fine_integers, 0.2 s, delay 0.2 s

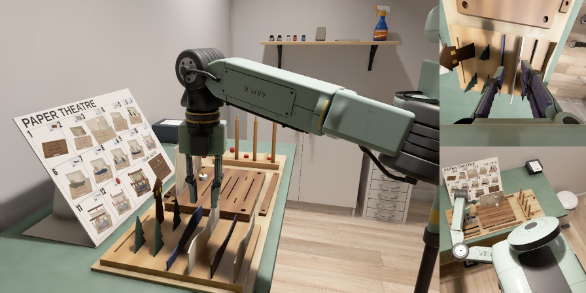R 658 231 935, 0 -2 -100, -99 -14 0, 31. Base. Camera 466 799 1229, 26 -92 -31, -96 -27 0
65809,23067,93473,23609,-20491,280,3122,0,0,0

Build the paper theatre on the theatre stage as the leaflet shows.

64745,26167,87723,22306,-22179,20,3124,3,-1,1
